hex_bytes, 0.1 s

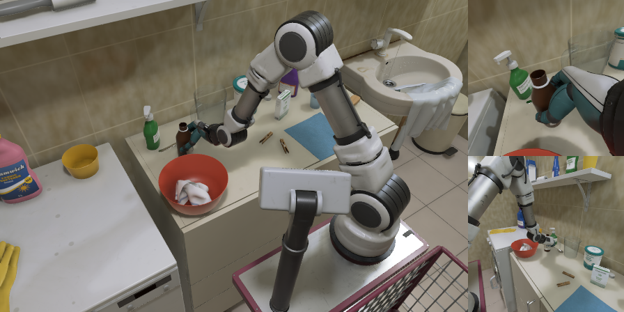R -155 865 926, -70 71 -5, -7 0 100, 46, tips 15 15 124, 21 73 126, 4 77 125, -13 74 121. Camera 934, 1 71 71, 100 -2 0

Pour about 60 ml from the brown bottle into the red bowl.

8487FF7B6800800800AC5800800800800800800800800800800800800
